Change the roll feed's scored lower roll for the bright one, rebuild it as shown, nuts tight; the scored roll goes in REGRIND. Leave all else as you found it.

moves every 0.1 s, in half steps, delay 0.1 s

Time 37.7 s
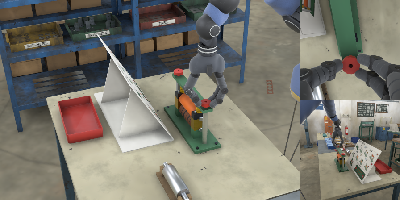C532 R538709578500600501593500538024t500475676i515522677m485521677e544585683

R506494501500402500500e520480492
R506496501500402500500
R506496501500402500500e522478493
R503496503500402500500
R503496503500404500500
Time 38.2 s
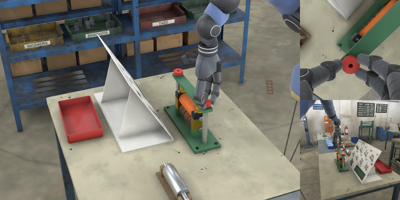C532 R538709578500600501534499594024t500475676i515522677m485521677e550579681

R503496503500404500500e525478491
R503496503500402500500i500479491m500482493
R504496501500402500500
R502496500500402500500e527480490
R502496500500402500500
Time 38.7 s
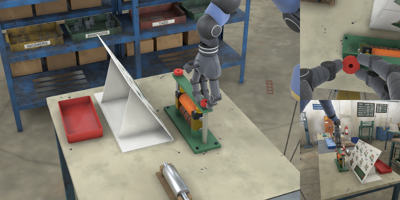C532 R539709578500600501446499584024t500475676i515522677m485521677e558573679

R502496500500404500500e527480488
R502496500500404500500
R502496500500404500500e528480484
R502496498500402498500
R502496498500408498500
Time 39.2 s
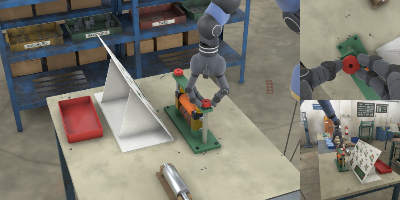C532 R538709578500600502400500498024t500475676i515522677m485521677e566567675

R502496498498440500500e517488489
hold
hold
R503496497500500500500
hold
Rt500523491i500482494m500485495
